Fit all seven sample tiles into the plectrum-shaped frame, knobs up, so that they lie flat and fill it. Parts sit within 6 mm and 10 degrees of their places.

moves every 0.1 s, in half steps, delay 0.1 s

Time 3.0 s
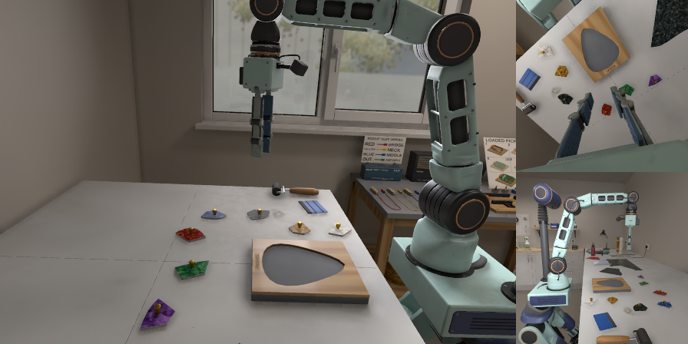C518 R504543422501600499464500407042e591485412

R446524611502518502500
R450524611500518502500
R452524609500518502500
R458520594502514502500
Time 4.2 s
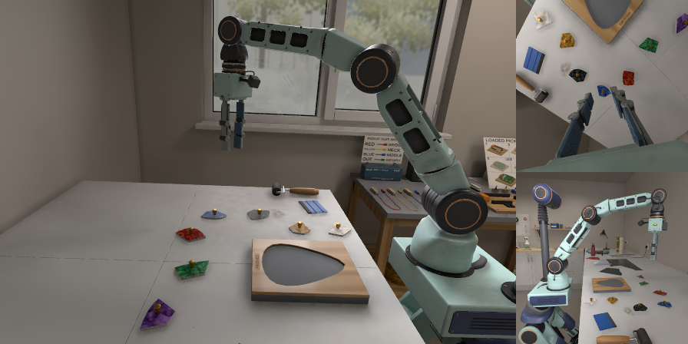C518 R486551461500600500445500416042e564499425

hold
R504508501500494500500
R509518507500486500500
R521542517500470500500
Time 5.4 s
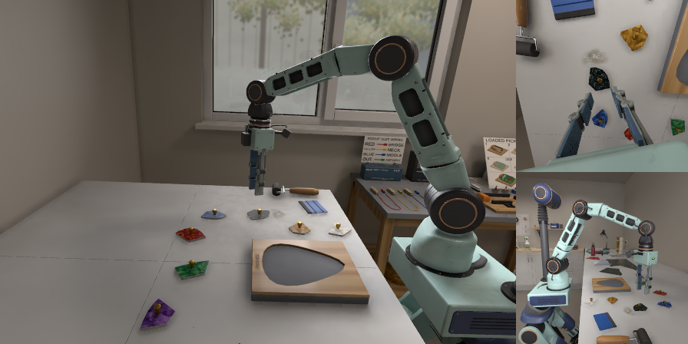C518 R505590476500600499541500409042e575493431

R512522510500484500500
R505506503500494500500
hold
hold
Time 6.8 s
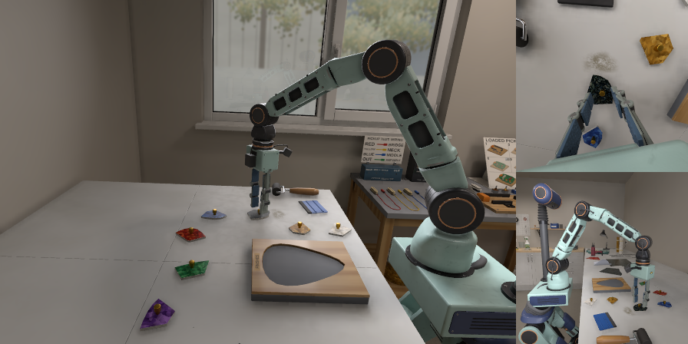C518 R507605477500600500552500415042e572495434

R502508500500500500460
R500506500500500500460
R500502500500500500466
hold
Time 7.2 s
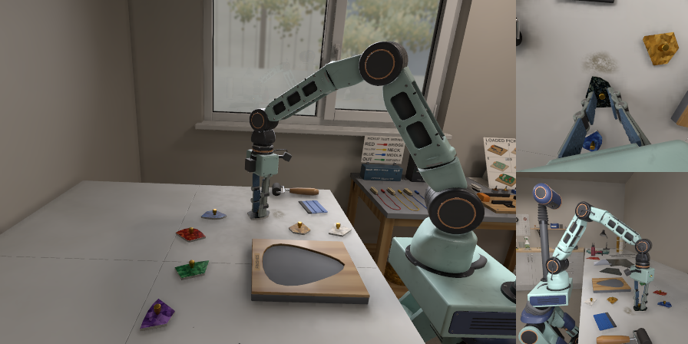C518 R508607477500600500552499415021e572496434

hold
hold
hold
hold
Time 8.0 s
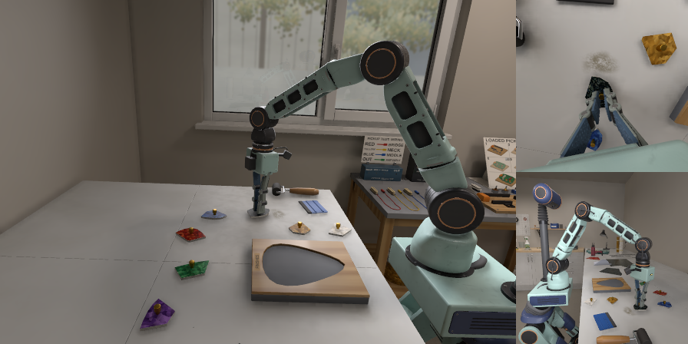C518 R507605477500600500552500415011e572495434

R506436463500520500500
R508444436500534500500
R512466405500550498500
R515486384500562498500
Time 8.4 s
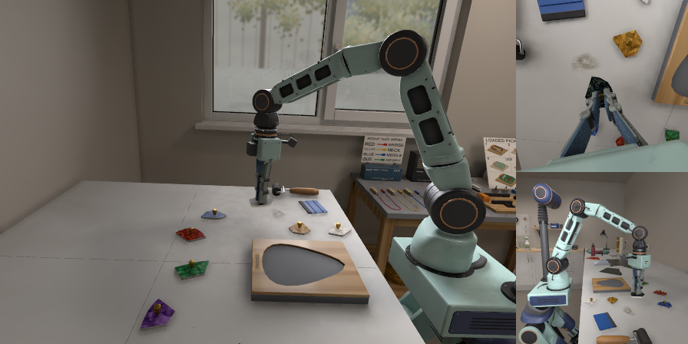C518 R509592467499600500535501406011e579490428

R515496376498566498500
R515498376498568498500
R515500376498570498500
R517500372498570498500
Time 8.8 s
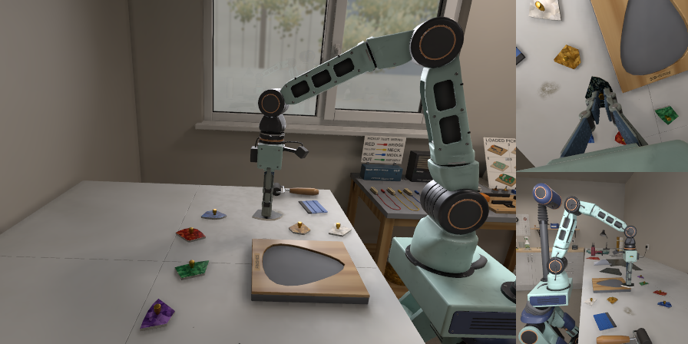C518 R512591440500600501484501401011e589486418

R517500374498568498500
R515500376498568498500
R516502378498566498500
R516506382498564500500
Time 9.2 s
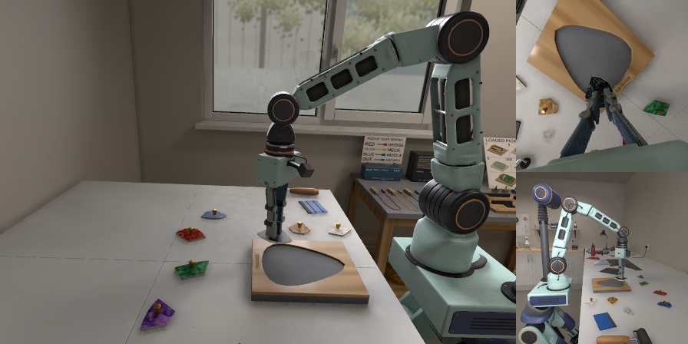C518 R516591412500600501437501422011e595484412

R512518409498550500500
R507530438496534501500
R501534469498520498500
R500528490
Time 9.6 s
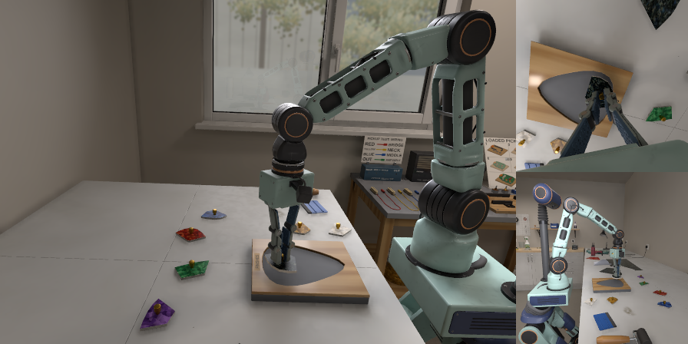C518 R518596394500600500415500447011e595484408

R500518498498502500500
hold
R500500502
hold
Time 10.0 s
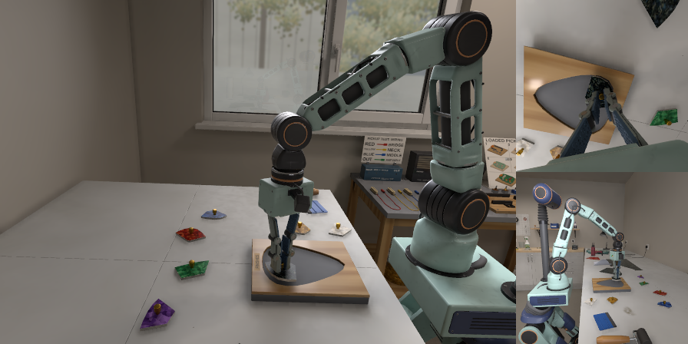C518 R518599394500600500414500449011e593485407

hold
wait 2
R498502500500498500500
R498504502
R498508502500498500500
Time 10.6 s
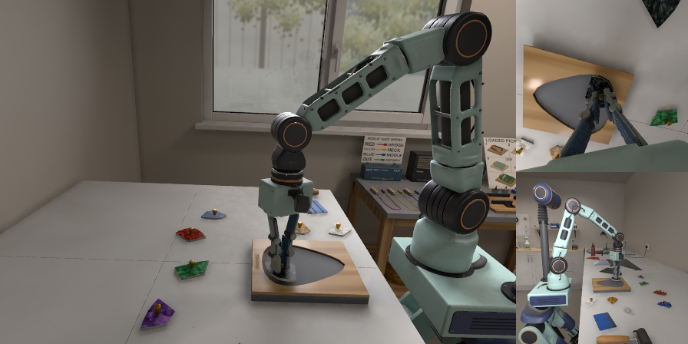C518 R518600394500600500415500448011e593485407

R500510502500498500500
R500510500
R498510498
R498508498
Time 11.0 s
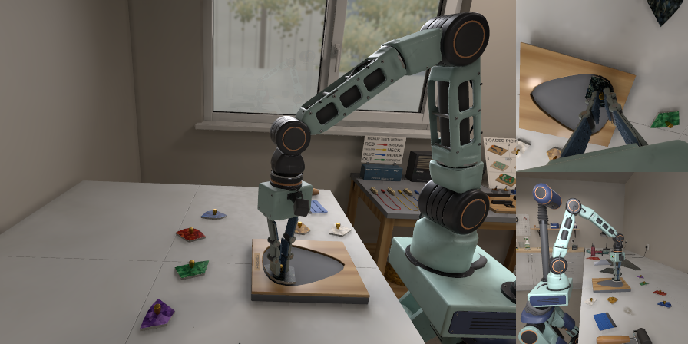C518 R518602394500600500415500447011e592485407

R497506496
R500504498
R500504498
hold
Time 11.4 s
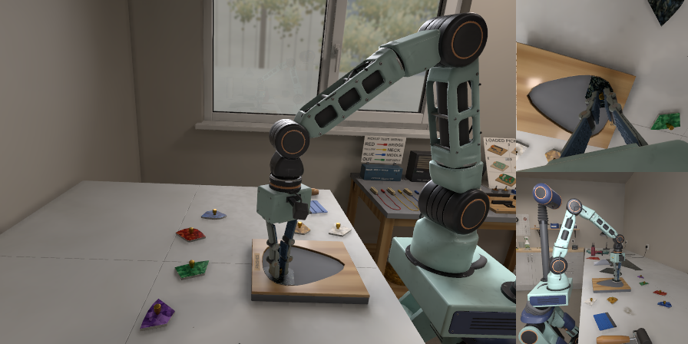C518 R518603394500600500415500447011e590485407

R500504500
hold
hold
R500502500500500500519
R500500500
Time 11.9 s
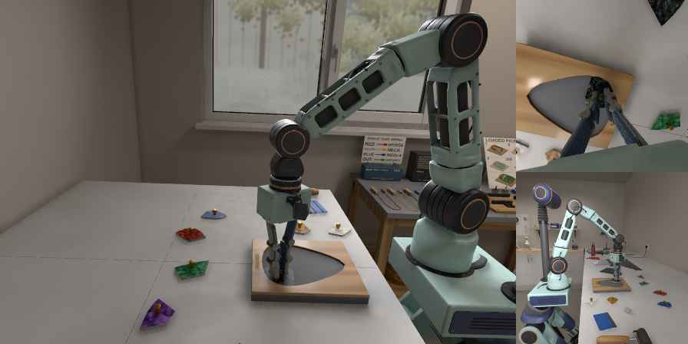C518 R518603394500600500415500447011e590485407

R500498500
hold
R500490500
R498480500500498500500
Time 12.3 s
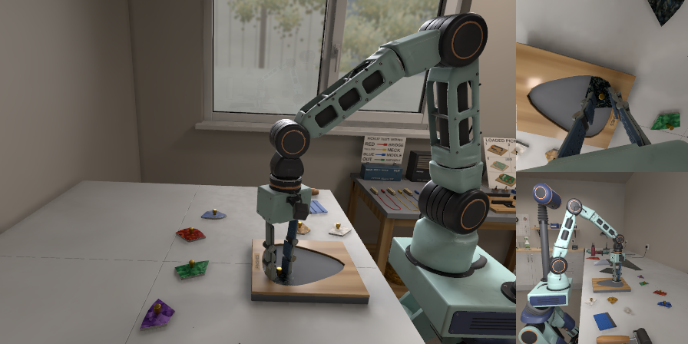C518 R518603394500600500415500447030e590485407

R493464497500496500500
R482454491500492500512
R454458479500478500500
R424474467500466500500e445520474
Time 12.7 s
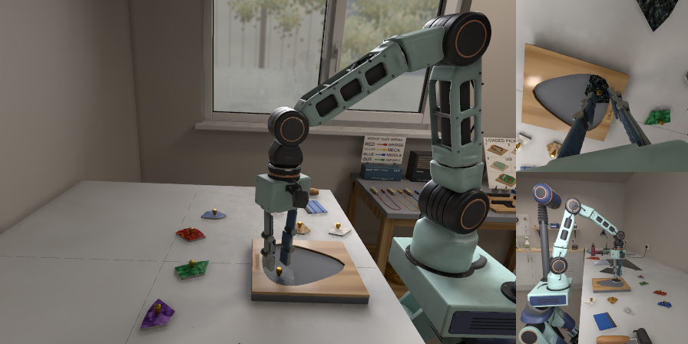C518 R516596393500600500417500444031e592485407

R400492457500456500500
R391500450500448500500
R385502451500446502500
R383504449498446502500
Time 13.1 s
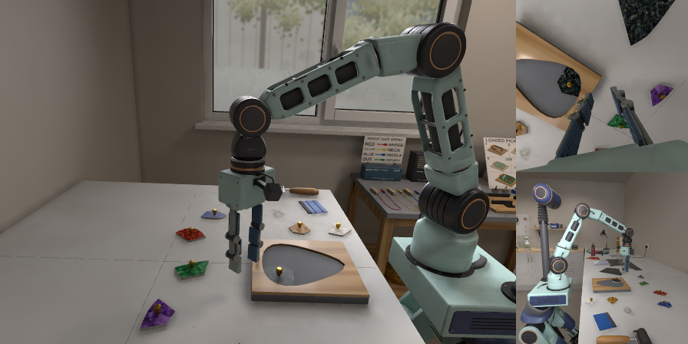C518 R496592384501600500439501421042e576492401

R387508449498448502500
R389512452498448502500
R403512458498454502500
R424510469498466502500
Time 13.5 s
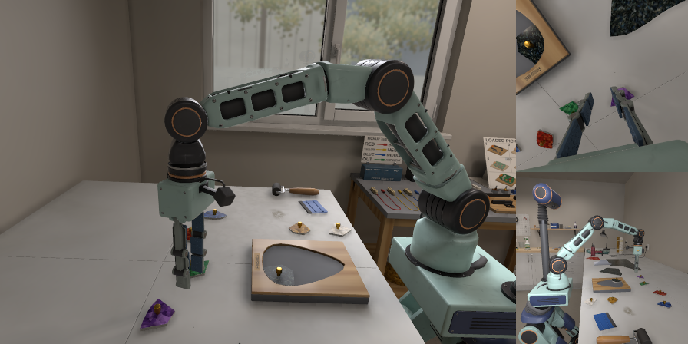C518 R471593372501600500475501403042e554509396

R455504481499480504500
R480502491
R494500499500498502500
hold
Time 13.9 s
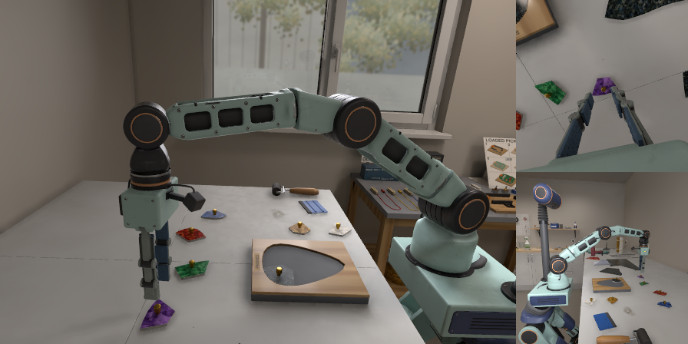C518 R460595368501600500492500400042e544523393

hold
hold
hold
hold
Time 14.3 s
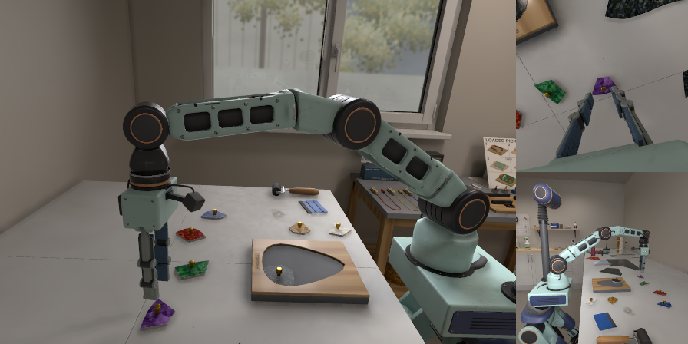C518 R460595368500600500493500400042e544523393

R500504498
R499510496
R499524494
R497538496
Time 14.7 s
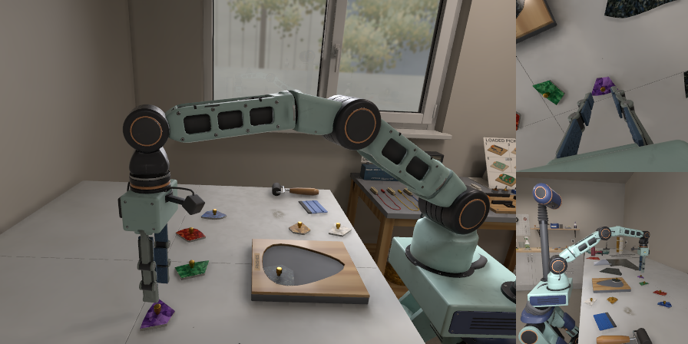C518 R460596367500600500493500400042e544523393

R498544498
R500542498
R500528498
R500516500500500500460
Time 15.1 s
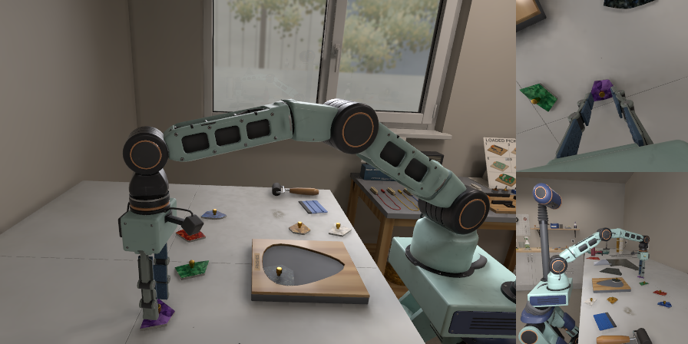C518 R460605367500600500493500400042e543525392

R500508500498500500460
R500504500500500500460
R500502500500500500464
hold
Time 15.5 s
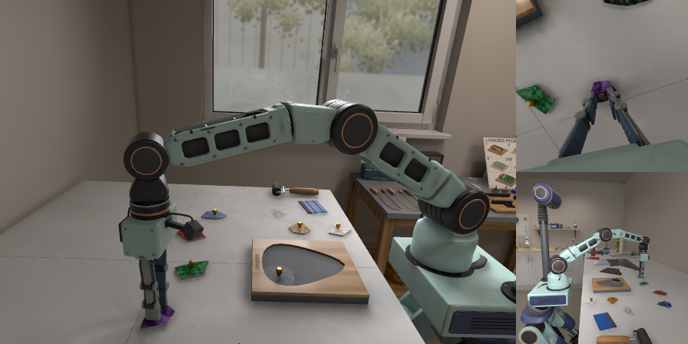C518 R459607367500600500493500400018e542525392

hold
hold
hold
hold
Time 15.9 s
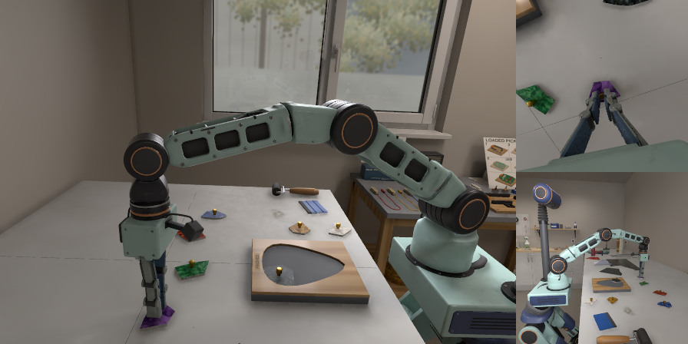C518 R459607367500600500493500400011e542525392

hold
R500500502
hold
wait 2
R500494500
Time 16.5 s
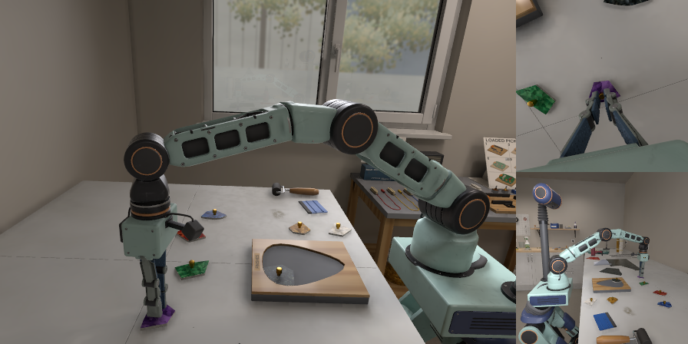C518 R459607367500600500493500400011e543525392

R502484500
R504462501
R509442507
R528438522
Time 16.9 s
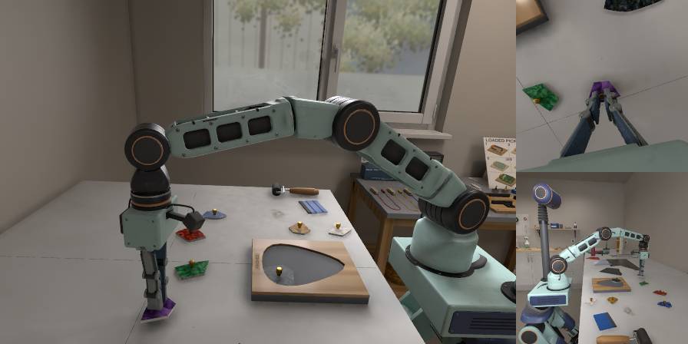C518 R460601367500600500493500400011e543524393

R551444541
R576464559
R592482571
R596494574502500500500
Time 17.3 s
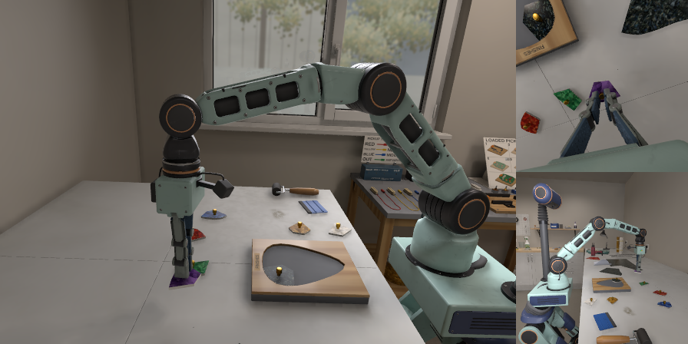C518 R473592377499600499493499400011e555508398

R601498577
R601500579
R601502579
R596504574
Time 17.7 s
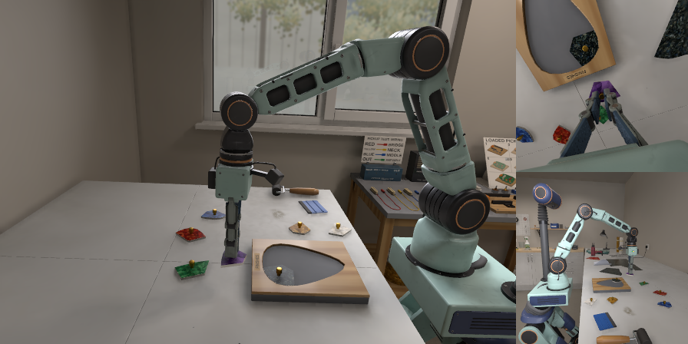C518 R495591395498600500493499400011e575492407

R594506571
R574516557
R549530539
R525536520
